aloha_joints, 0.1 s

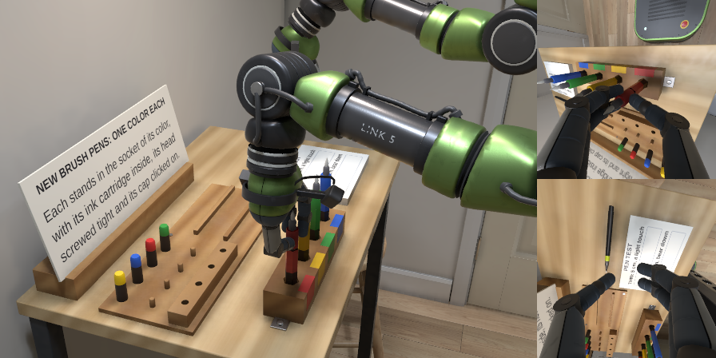R joints 19 2 99 23 -68 144, 525 -332 139, 0 0 -100, -97 -25 0, 30, tips 0 -24 145, 12 23 147, -12 23 146. L joints -14 -8 107 -11 -101 -83, 397 95 118, -5 -48 -87, 7 87 -48, 7, tips 0 11 144, 12 -13 147, -12 -13 146. Torso joints 822. Base. Camera 194 777 585, 29 -83 -47, -94 -33 1
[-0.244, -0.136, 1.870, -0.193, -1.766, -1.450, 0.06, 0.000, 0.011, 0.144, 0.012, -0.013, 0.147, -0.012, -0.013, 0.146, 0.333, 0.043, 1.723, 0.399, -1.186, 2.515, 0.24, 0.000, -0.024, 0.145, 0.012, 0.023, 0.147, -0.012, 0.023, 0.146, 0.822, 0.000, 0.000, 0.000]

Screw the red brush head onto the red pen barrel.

[-0.260, -0.060, 1.793, -0.180, -1.661, -1.998, 0.00, 0.000, 0.003, 0.141, 0.012, -0.004, 0.143, -0.012, -0.005, 0.143, 0.334, 0.043, 1.724, 0.400, -1.187, 2.514, 0.24, 0.000, -0.024, 0.145, 0.012, 0.023, 0.147, -0.012, 0.023, 0.146, 0.822, 0.000, 0.000, 0.000]
